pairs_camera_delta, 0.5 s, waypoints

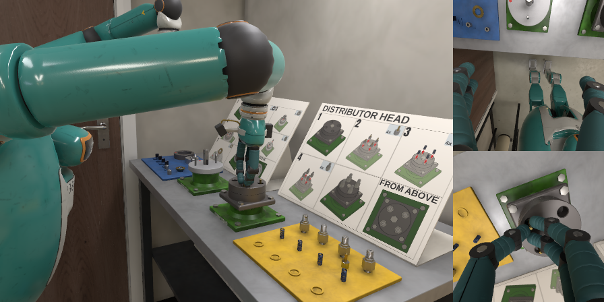R 48 65 789, -8 95 31, -20 -32 93, 0, tips 0 -7 146, 12 10 148, -12 5 147. L -156 -146 934, -2 97 24, 49 22 -85, 126, tips 0 75 145, 12 -74 147, -12 -74 147. Base. Camera 355, 2 -97 -23

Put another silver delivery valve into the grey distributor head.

R: position x=+0 y=+0 z=+0 grip=+16 thumb thumb_x=+0 thumb_y=-13 thumb_z=-1 index index_x=+0 index_y=+5 index_z=-1 middle middle_x=+0 middle_y=+9 middle_z=+0 | L: position x=+0 y=+0 z=+0
